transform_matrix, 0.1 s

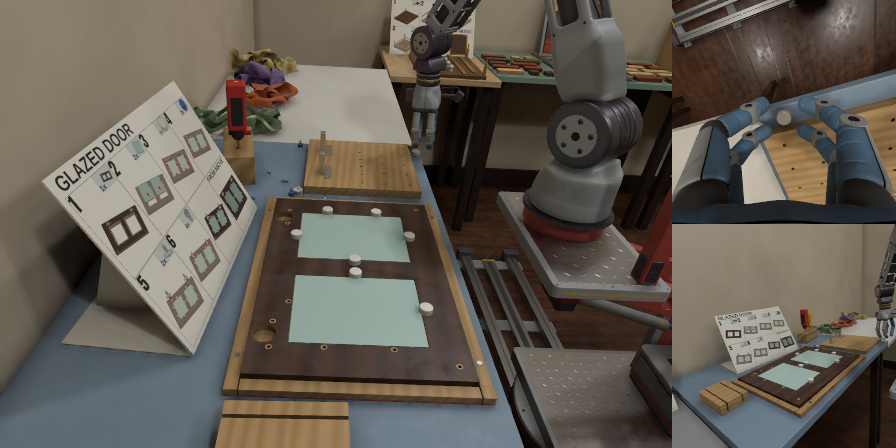R 539 -350 872, -7 2 -100, 26 97 0, 31, tips 19 -23 147, 18 24 147, -18 24 147, -18 -23 146. Base. Camera 800 875 1356, -3 -85 -53, -100 0 5
matrix: -0.963 0.259 -0.070 0.539 0.258 0.966 0.016 -0.350 0.072 -0.003 -0.997 0.872; gripper: 0.031; thumb: 0.019 -0.023 0.147; index: 0.018 0.024 0.147; middle: -0.018 0.024 0.147; ring: -0.018 -0.023 0.146
base: 0.000 0.000 0.000

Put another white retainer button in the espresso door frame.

matrix: -0.963 0.259 -0.070 0.536 0.259 0.966 0.016 -0.349 0.072 -0.002 -0.997 0.854; thumb: 0.019 -0.022 0.147; index: 0.018 0.023 0.146; ring: -0.018 -0.022 0.146
